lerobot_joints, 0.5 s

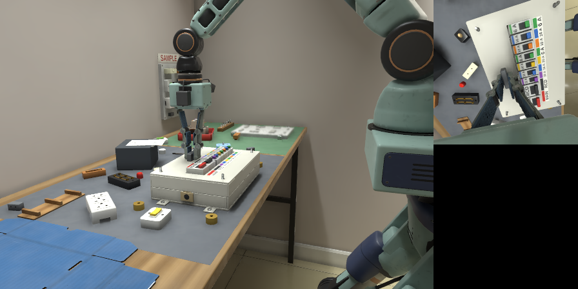R joints 24 38 24 102 -20 45 -79, 526 -42 871, 0 1 -100, -100 0 0, 13. Torso joints 339. Base. Camera 157 722 1093, 35 -91 -23, -93 -36 -2
{"j1.pos": 23.6, "j2.pos": 38.1, "j3.pos": 24.2, "j4.pos": 101.9, "j5.pos": -20.2, "j6.pos": 44.7, "j7.pos": -79.2, "grip.pos": 9, "t1.pos": 339.2, "forward.pos": 0.0, "left.pos": 0.0, "turn_left.pos": 0.0}

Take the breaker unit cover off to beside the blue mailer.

{"j1.pos": 24.5, "j2.pos": 34.5, "j3.pos": 25.6, "j4.pos": 101.1, "j5.pos": -18.2, "j6.pos": 48.6, "j7.pos": -79.8, "grip.pos": 0, "t1.pos": 339.3, "forward.pos": 0.0, "left.pos": -0.1, "turn_left.pos": 0.0}
